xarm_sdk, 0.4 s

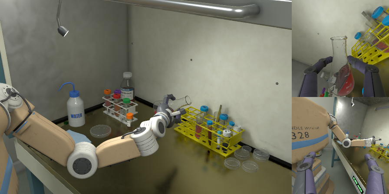R 333 -108 227, -37 92 -13, 91 39 11, 126, tips 0 -74 146, 0 74 147. L 570 595 166, 40 91 -5, 45 -24 -86, 35, tips 0 25 145, 0 -26 145. Camera 457 -517 697, -1 91 -41, 100 1 1
right.set_servo_cartesian([333.1, -108.0, 227.1, 139.0, -80.1, 153.5])
right.set_gripper_position(850)
right.move_thumb(0.0, -74.4, 146.1)
right.move_index(0.0, 73.6, 146.7)
left.set_servo_cartesian([569.8, 594.5, 166.0, -93.3, -30.5, -22.1])
left.set_gripper_position(236)
left.move_thumb(0.0, 25.3, 145.0)
left.move_index(0.0, -26.3, 145.4)

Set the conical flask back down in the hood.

right.set_servo_cartesian([333.2, -108.2, 227.0, 138.9, -80.1, 153.6])
left.set_servo_cartesian([540.7, 551.7, 177.1, -94.8, -46.2, -26.3])
left.set_gripper_position(138)
left.move_thumb(0.0, -8.2, 129.2)
left.move_index(0.0, 20.5, 120.4)
